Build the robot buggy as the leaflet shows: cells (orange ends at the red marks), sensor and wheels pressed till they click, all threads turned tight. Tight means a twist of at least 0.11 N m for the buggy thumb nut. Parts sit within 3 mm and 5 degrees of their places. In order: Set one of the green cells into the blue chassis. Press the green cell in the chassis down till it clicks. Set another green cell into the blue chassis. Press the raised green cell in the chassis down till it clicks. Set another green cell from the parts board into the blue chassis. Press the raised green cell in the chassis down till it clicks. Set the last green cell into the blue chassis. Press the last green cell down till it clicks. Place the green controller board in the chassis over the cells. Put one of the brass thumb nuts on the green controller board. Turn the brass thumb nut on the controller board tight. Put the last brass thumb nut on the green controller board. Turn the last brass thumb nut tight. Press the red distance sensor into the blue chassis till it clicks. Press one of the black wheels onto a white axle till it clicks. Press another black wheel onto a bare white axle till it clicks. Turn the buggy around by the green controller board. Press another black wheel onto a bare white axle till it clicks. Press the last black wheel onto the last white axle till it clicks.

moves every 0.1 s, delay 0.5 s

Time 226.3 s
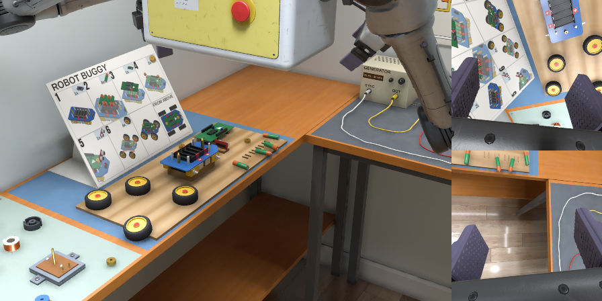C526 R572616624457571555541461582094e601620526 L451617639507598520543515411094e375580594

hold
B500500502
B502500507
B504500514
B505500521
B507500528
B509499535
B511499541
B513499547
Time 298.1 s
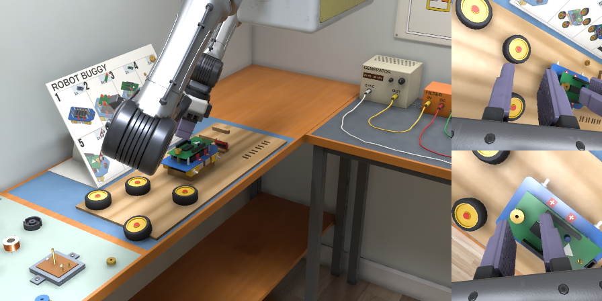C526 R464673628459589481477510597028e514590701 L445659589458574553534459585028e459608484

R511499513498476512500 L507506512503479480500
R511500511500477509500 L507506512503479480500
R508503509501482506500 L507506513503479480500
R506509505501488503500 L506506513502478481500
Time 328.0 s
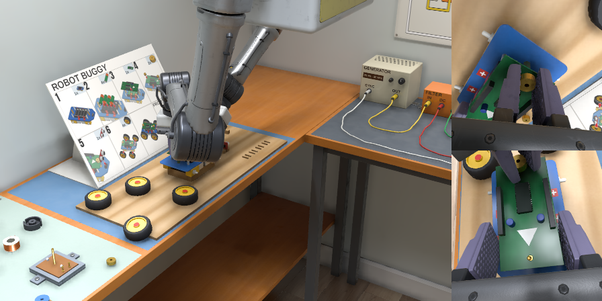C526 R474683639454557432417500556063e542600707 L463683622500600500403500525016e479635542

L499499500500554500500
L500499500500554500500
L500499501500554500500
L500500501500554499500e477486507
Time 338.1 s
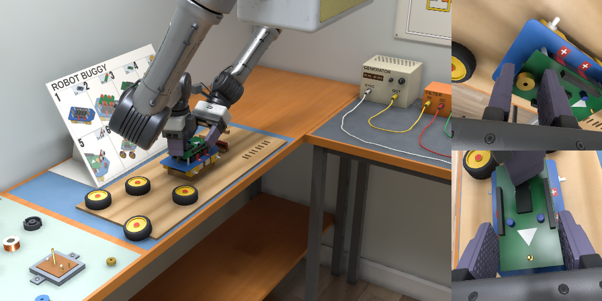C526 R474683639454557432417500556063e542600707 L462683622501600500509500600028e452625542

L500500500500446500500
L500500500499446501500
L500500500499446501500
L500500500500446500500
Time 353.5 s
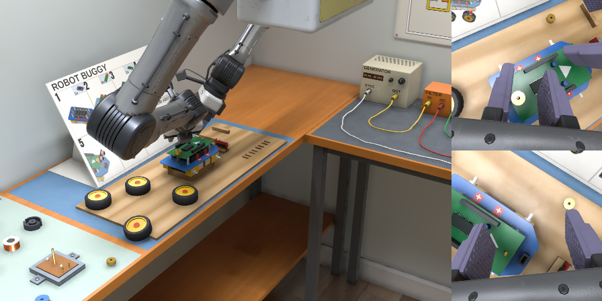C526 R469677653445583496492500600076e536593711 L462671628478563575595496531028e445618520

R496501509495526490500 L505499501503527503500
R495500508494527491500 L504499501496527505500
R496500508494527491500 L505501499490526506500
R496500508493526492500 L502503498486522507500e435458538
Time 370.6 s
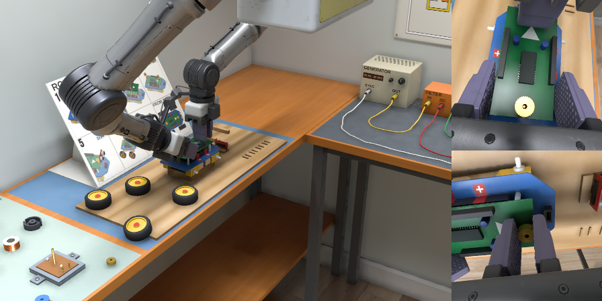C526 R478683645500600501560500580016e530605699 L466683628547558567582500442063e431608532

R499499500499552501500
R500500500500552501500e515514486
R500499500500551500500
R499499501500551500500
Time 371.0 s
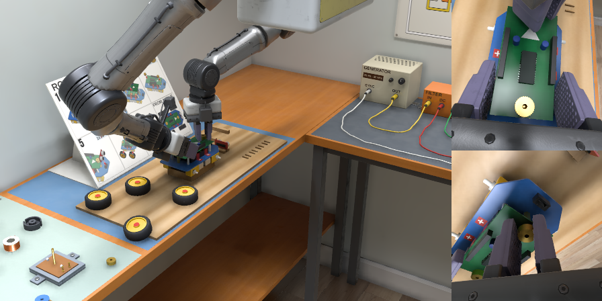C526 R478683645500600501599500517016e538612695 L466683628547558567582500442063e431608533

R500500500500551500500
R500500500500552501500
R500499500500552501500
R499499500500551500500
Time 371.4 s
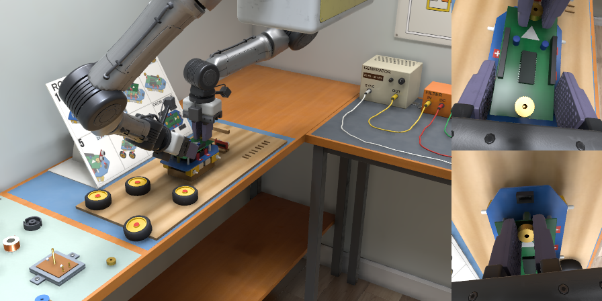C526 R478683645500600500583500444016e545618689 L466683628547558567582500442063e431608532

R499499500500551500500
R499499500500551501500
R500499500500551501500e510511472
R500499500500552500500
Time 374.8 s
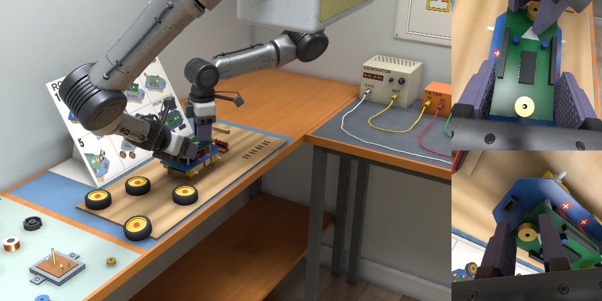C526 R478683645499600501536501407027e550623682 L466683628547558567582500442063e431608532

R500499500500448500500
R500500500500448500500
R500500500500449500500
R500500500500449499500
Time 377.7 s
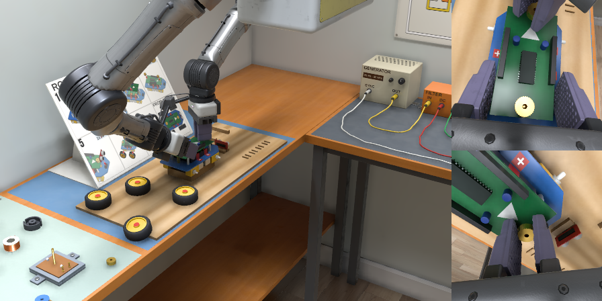C526 R478683645500600500468500595016e520595701 L466683628547558567582500443063e431608532

R500500500500552500500
R500500500500551500500
R500500501500551500500
R499500501500551500500e515514491
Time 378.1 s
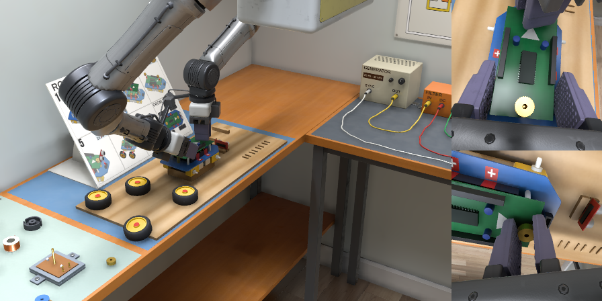C526 R478683645500600500526500597016e526601700 L466683628547558567582500442063e431608532

R500500501500552500500
R500499500500552500500
R500499500500552500500
R499499500500551501500
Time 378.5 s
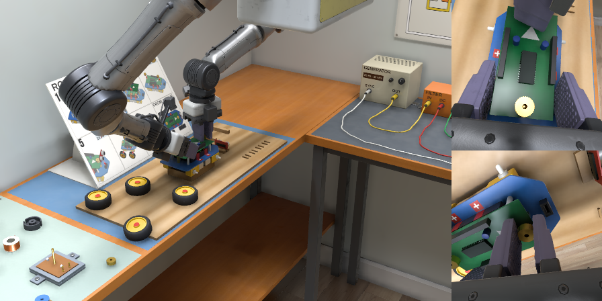C526 R478683645500600500585500552016e534608697 L466683628547558567582500442063e431608533

R499500500500551501500
R500500500500551500500
R500499500500552500500
R500499500500552500500
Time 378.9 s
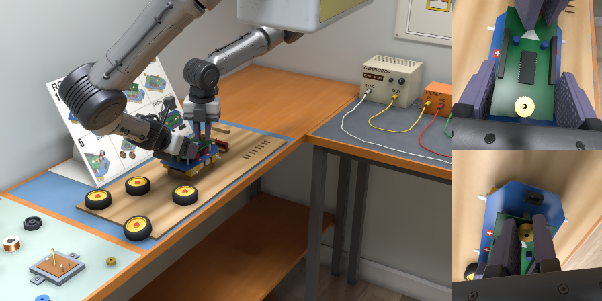C526 R478683645500600500598500479016e541615692 L466683628547558567582500442063e431608533

R500499500500551500500
R499499500500551500500e512512478
R499499501500551500500
R499499501500552501500
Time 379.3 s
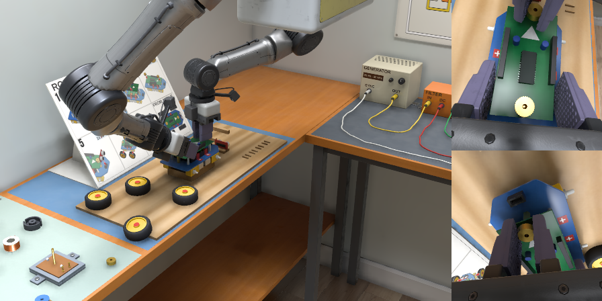C526 R478683645500600500557500418016e548622685 L466683628547558567582500443063e431608532

R500499500500552501500
R500499500500551501500
R500499500500550500500
R500499500500543500500e505507473
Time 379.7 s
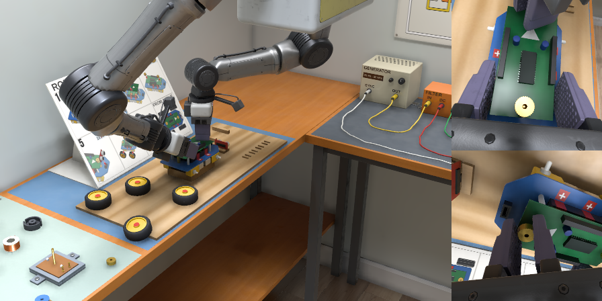C526 R478683645500600500485500401016e554628675 L466683628547557567582500442063e431608532

R500499500500533501500
R499499501500519501500
hold
hold
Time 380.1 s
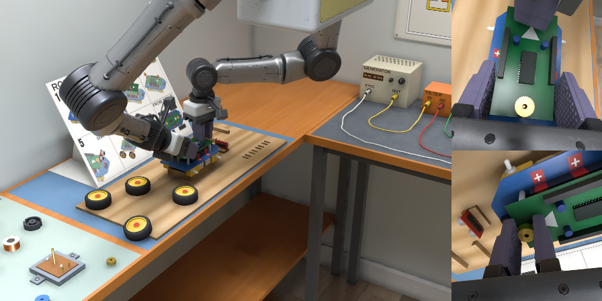C526 R478683645500600501421500438016e558633662 L466683628547557567582500442063e431608532

R500499500
R500499500500500500512
hold
hold
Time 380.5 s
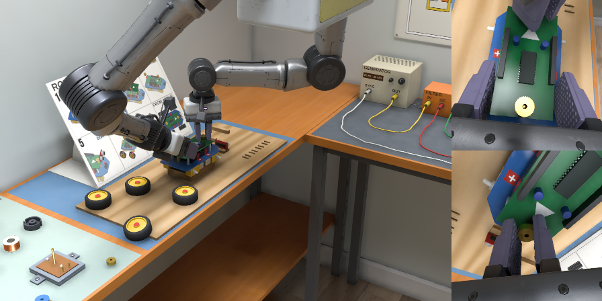C526 R478683645500600501401500483016e560635653 L466683628547557567582500443063e431608532

hold
hold
hold
R500501500500499500500
R500501500500491500500
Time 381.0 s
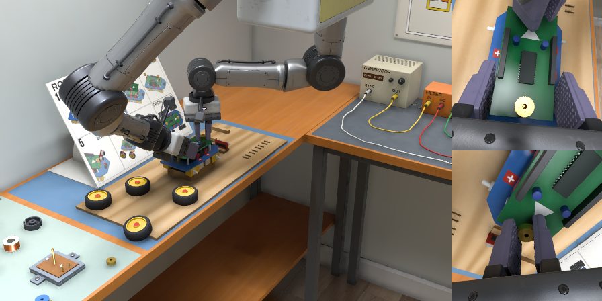C526 R478683645500600501401500484016e559635652 L466683628547557567582500443063e431609532

R500500500500481500500
R500500500500467500500
R500500499500456500500
R500500500500450500500
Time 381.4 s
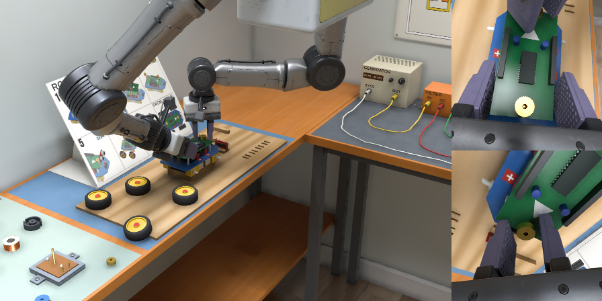C526 R478683645500600501401500484028e559635652 L466683628547558567582500442063e431608532

R500499500500448500500e490488535
R500500500500448500500
R500500500500449499500
R501500500500449499500
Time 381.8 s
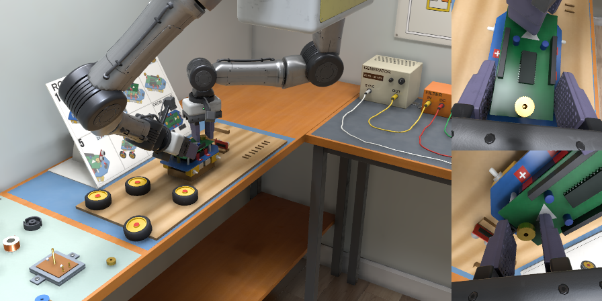C526 R478683645500600501413500450028e559634658 L466683628547558567582500442063e431608532

R500500500500449500500
R500500500500449500500
R500500500500449499500
R500500500500449499500
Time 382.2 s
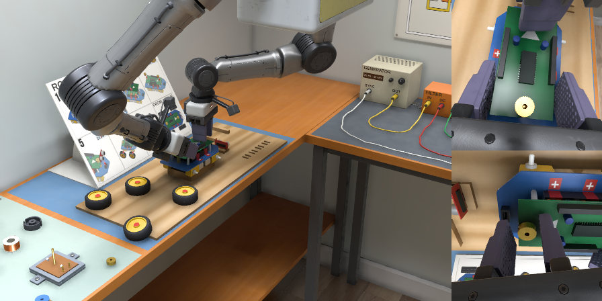C526 R478683645499600501471501404028e555629672 L466683628547558567582500442063e431608532

R500500500500449500500
R500499500500448500500
R500499500500448499500
R500500500500449499500e481482516
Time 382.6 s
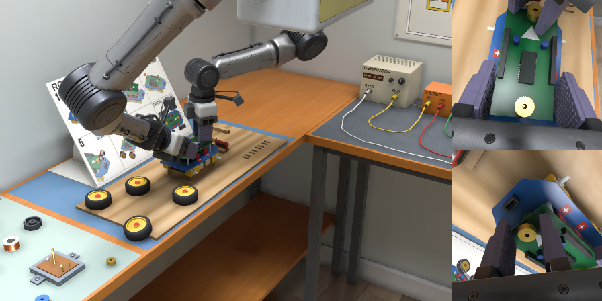C526 R478683645499600501544501410028e550624682 L466683628547558567582500442063e431608532

R500500500500449500500
R500500500500449500500
R500500500500449499500
R500500500500448499500
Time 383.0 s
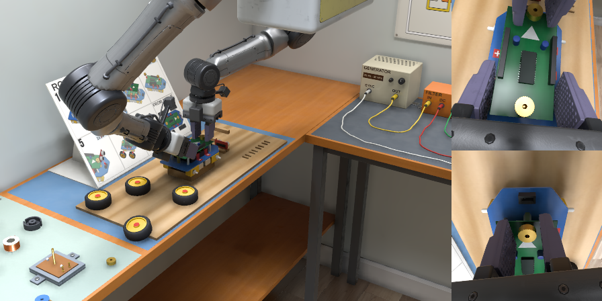C526 R478683645499600501594501466028e544617690 L466683628547558567582500442063e431608532

R500499500500448500500
R500500499500449500500
R500500499500449500500
R500500500500448500500
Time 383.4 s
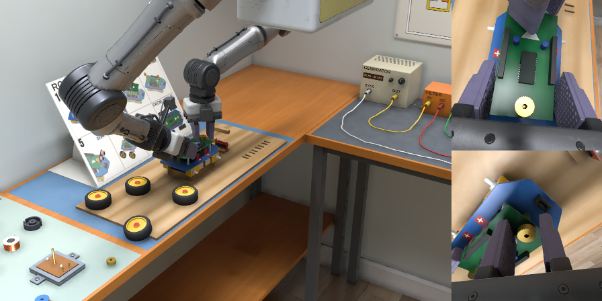C526 R478683645500600501592500539028e536610696 L466683628547558567582500442063e431608532

R500500501500449499500
R500500500500457499500
R500499500500468500500
R500499500500482500500
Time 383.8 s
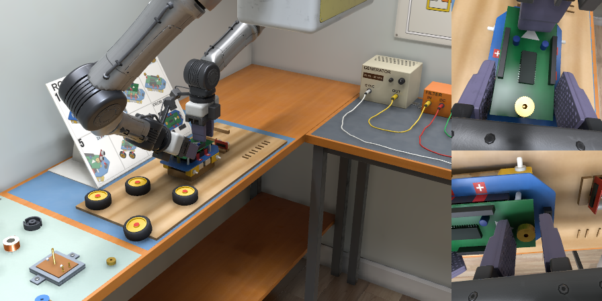C526 R478683645499600501540499592028e528603700 L466683628547558567582500442063e431608532

R500500500500493500500
hold
hold
R500500500500500500472
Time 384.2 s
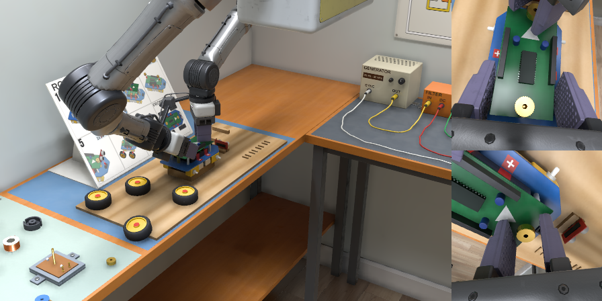C526 R478683645500600501474499597028e521596701 L466683628547558567582500442063e431608532

hold
hold
hold
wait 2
R500500500500501500500
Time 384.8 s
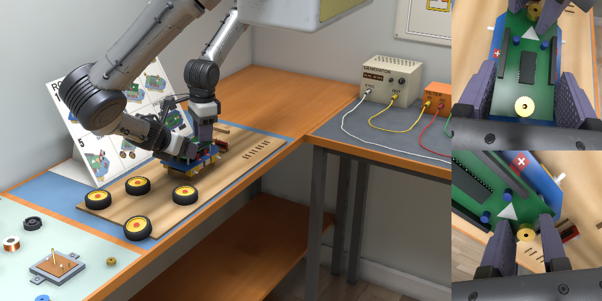C526 R478683645499600501463499593028e519594702 L466683628547558567582500442063e431608532

R500500500500509500500
R500500500500520500500
R500500500500533500500
R500500500500544500500
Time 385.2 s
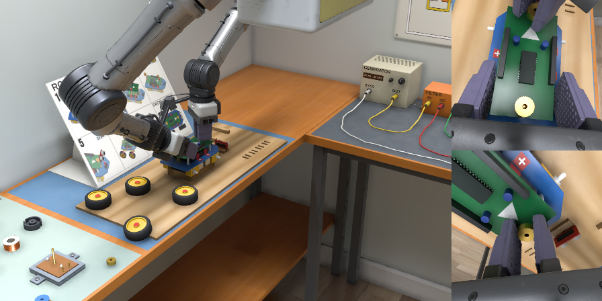C526 R478683645499600501463499593016e519594701 L466683628547558567582500443063e431608532

R500500500499550500500
R500500500499551500500
R500500500500551500500
R500500500500551500500
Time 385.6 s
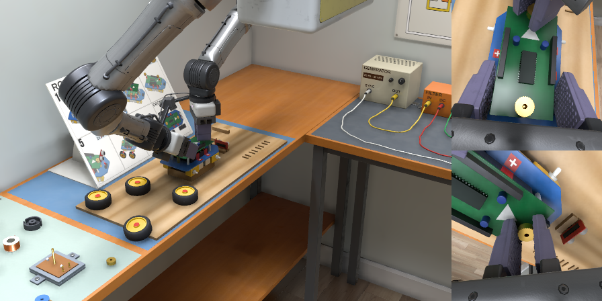C526 R478683645499600501482499598016e520595701 L466683628547558567582500442063e431608532

R500500500500552500500
R500500501500552500500
R500500501500551500500
R500500501500551500500
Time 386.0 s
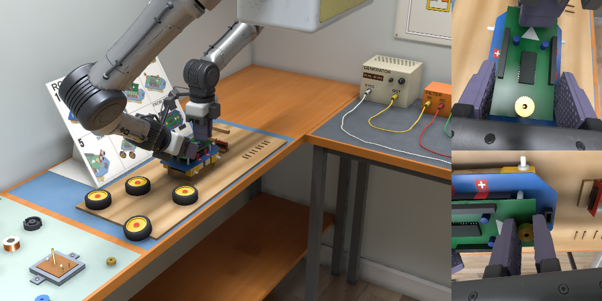C526 R478683645500600500552500585016e528602700 L466683628547558567582500443063e431608532

R500500500500552500500
R500500500500552500500
R500500500500551500500
R499500500500551500500
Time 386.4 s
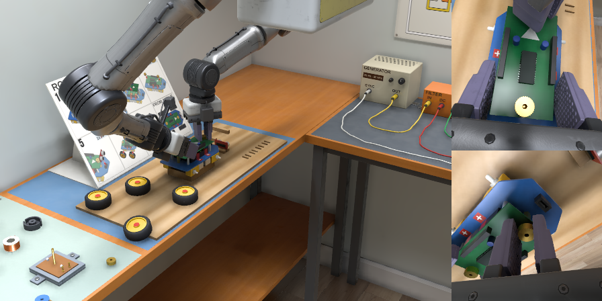C526 R478683645500600500596500526016e536610696 L466683628547558567582500443063e431608533

R499500500500552500500
R500500500500552500500e513513482
R500500500500551500500
R500500500500551500500
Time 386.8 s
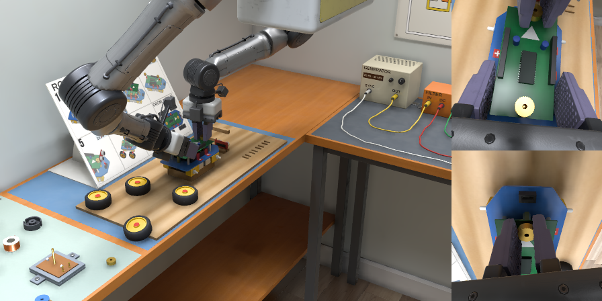C526 R478683645500600500588500453016e543617691 L466683628547558567582500442063e431608533

R500499500500552500500
R500499500500552500500
R500499500500551501500
R499500500500551501500
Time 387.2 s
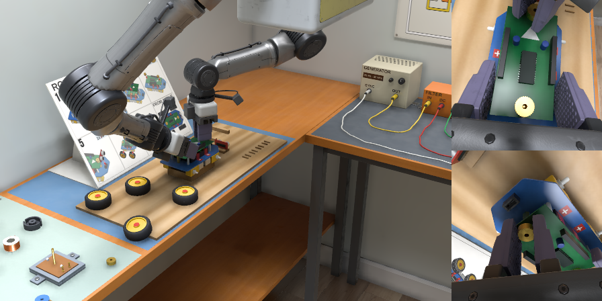C526 R478683645500600500532500405016e549623683 L466683628547558567582500442063e431608533

R499500500500551500500
R499499500500551500500e507509469
R500499500500543500500
R500499501500532500500
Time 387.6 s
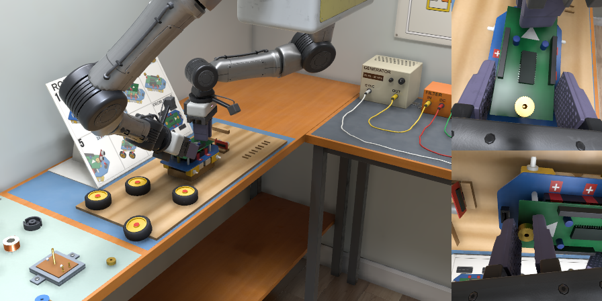C526 R478683645500600500458500409016e555629672 L466683628547558567582500442063e431608532

R500500501500518501500
R500500500500507501500
R500499500
R500499500500500500500
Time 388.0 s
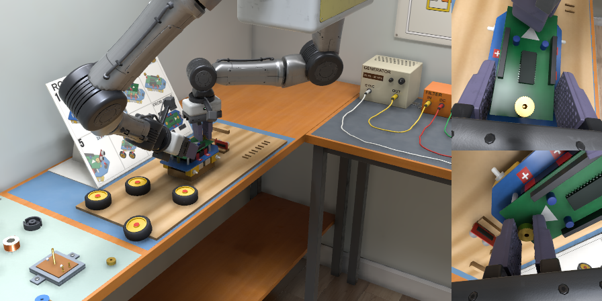C526 R478683645500600500408500462016e559633659 L466683628547558567582500443063e431608532

hold
R500499500500500500512
hold
hold
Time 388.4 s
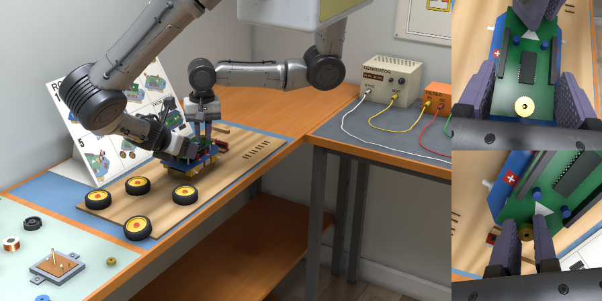C526 R478683645500600500401500484016e560635653 L466683628547558567582500442063e431608532

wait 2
R500500500
R500501500500499500500
R500501500500491500500
R500500500500481500500
R500500500500467500500
